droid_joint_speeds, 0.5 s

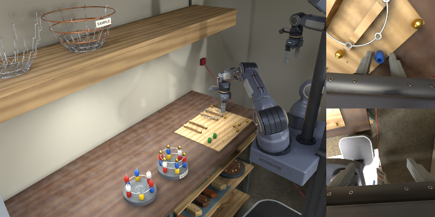R joints -17 -19 -22 103 -27 93 -6, 279 -377 377, 0 0 -100, 0 -100 0, 110. L joints -40 85 -23 45 8 63 75, 566 -138 31, -1 0 -100, 69 -73 0, 36. Torso joints 565. Base. Camera -429 1287 993, 65 -59 -48, -69 -73 -4

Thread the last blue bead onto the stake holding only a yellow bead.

[0.00, 0.00, 0.00, 0.00, 0.00, 0.00, 0.00, 0.00, -0.01, 0.00, -0.01, 0.00, -0.01, 0.00, 0.01, 0.91, 0.000, 0.000, 0.000, 0.000]
